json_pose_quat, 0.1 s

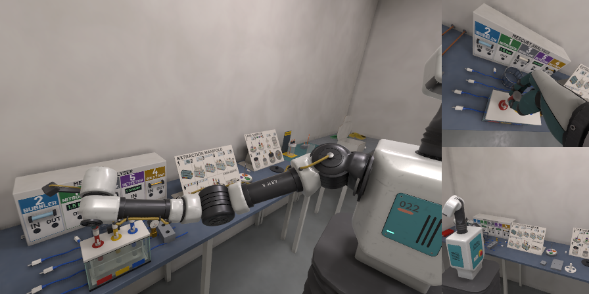R 427 -718 226, 14 -8 -99, -43 -90 1, 8, tips 15 35 124, 24 57 126, 6 60 125, -10 41 63, -21 39 58. Base. Camera 586 -98 685, -73 -60 -33, -65 76 7
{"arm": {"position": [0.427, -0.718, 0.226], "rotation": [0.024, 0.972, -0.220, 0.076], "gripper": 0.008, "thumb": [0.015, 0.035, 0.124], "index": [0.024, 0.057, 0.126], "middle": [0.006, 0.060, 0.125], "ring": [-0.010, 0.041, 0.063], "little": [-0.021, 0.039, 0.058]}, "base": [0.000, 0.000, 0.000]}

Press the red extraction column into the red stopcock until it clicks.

{"arm": {"position": [0.425, -0.718, 0.229], "rotation": [0.024, 0.972, -0.221, 0.077], "gripper": 0.000, "thumb": [0.016, 0.043, 0.122], "index": [0.023, 0.052, 0.124], "middle": [0.006, 0.055, 0.124], "ring": [-0.010, 0.041, 0.060], "little": [-0.021, 0.039, 0.056]}}
